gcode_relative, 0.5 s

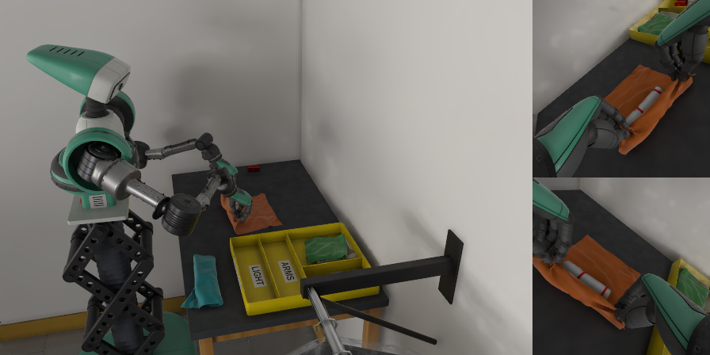R 446 -16 67, -17 14 -98, 97 21 -13, 0, tips 12 39 125, 18 50 125, 3 50 125, -13 47 122, -28 49 109. L 431 148 76, -15 -12 -98, -97 20 12, 0, tips 15 -42 125, 21 -55 126, 3 -49 126, -13 -47 121, -28 -49 109. Base. Camera 246 -1619 1069, 17 87 -47, 98 -20 -3

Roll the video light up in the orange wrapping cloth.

T1 G91 G1 X27.3 Y2.8 Z-5.0 A-0.9 B4.3 C0.0 S0.5
T2 G91 G1 X29.1 Y2.5 Z-3.8 A1.1 B7.3 C0.5 S0.2
